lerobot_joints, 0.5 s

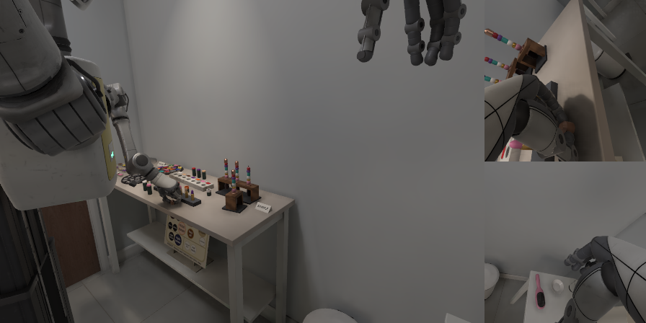R joints 25 125 -5 120 111 -59 34, 499 -454 1338, 0 0 -100, 100 0 0, 104, tips 9 -10 133, 25 112 135, 7 113 135, -11 113 131. L joints 30 94 -107 121 -59 -35 104, 318 418 806, 21 26 -94, -78 63 0, 5, tips 17 -36 122, 18 -67 124, 7 -47 80, -11 -43 71. Torso joints 783. Base. Camera 169 -697 1298, 39 88 -27, 91 -42 -2
{"right_j1.pos": 25.0, "right_j2.pos": 125.1, "right_j3.pos": -4.9, "right_j4.pos": 119.8, "right_j5.pos": 110.6, "right_j6.pos": -59.3, "right_j7.pos": 33.8, "right_grip.pos": 100, "right_thumb_x.pos": 8.8, "right_thumb_y.pos": -10.0, "right_thumb_z.pos": 133.1, "right_index_x.pos": 24.9, "right_index_y.pos": 112.3, "right_index_z.pos": 134.9, "right_middle_x.pos": 6.5, "right_middle_y.pos": 112.7, "right_middle_z.pos": 135.3, "right_ring_x.pos": -11.4, "right_ring_y.pos": 113.1, "right_ring_z.pos": 131.3, "left_j1.pos": 29.7, "left_j2.pos": 93.8, "left_j3.pos": -106.9, "left_j4.pos": 121.1, "left_j5.pos": -58.8, "left_j6.pos": -35.2, "left_j7.pos": 104.5, "left_grip.pos": 5, "left_thumb_x.pos": 17.2, "left_thumb_y.pos": -35.7, "left_thumb_z.pos": 122.4, "left_index_x.pos": 18.4, "left_index_y.pos": -67.0, "left_index_z.pos": 124.1, "left_middle_x.pos": 6.6, "left_middle_y.pos": -46.7, "left_middle_z.pos": 79.9, "left_ring_x.pos": -10.8, "left_ring_y.pos": -43.4, "left_ring_z.pos": 71.3, "t1.pos": 783.0, "forward.pos": 0.0, "left.pos": 0.0, "turn_left.pos": 0.0}

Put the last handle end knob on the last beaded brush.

{"right_j1.pos": 25.0, "right_j2.pos": 125.1, "right_j3.pos": -4.9, "right_j4.pos": 119.8, "right_j5.pos": 110.7, "right_j6.pos": -59.3, "right_j7.pos": 33.8, "right_grip.pos": 100, "right_thumb_x.pos": 8.8, "right_thumb_y.pos": -9.9, "right_thumb_z.pos": 133.1, "right_index_x.pos": 24.9, "right_index_y.pos": 112.2, "right_index_z.pos": 134.9, "right_middle_x.pos": 6.5, "right_middle_y.pos": 112.7, "right_middle_z.pos": 135.4, "right_ring_x.pos": -11.4, "right_ring_y.pos": 113.0, "right_ring_z.pos": 131.4, "left_j1.pos": 29.7, "left_j2.pos": 93.7, "left_j3.pos": -106.9, "left_j4.pos": 121.0, "left_j5.pos": -58.8, "left_j6.pos": -35.2, "left_j7.pos": 104.5, "left_grip.pos": 0, "left_thumb_x.pos": 17.3, "left_thumb_y.pos": -40.9, "left_thumb_z.pos": 121.0, "left_index_x.pos": 19.2, "left_index_y.pos": -61.9, "left_index_z.pos": 121.6, "left_middle_x.pos": 6.7, "left_middle_y.pos": -46.7, "left_middle_z.pos": 75.3, "left_ring_x.pos": -10.8, "left_ring_y.pos": -43.5, "left_ring_z.pos": 65.9, "t1.pos": 783.0, "forward.pos": 0.1, "left.pos": 0.1, "turn_left.pos": 0.0}
